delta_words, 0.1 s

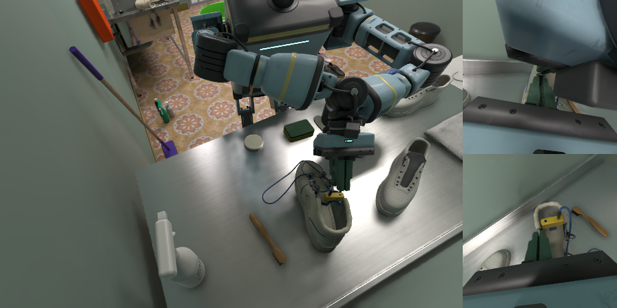R 222 495 261, -1 70 -71, -100 0 1, 2. L 225 519 286, -17 18 -97, -98 -14 15, 5. Base. Camera 1560, -7 80 60, 100 8 0

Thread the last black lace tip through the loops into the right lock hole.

R right 0 close 2 L right 0 open 15 B500500500
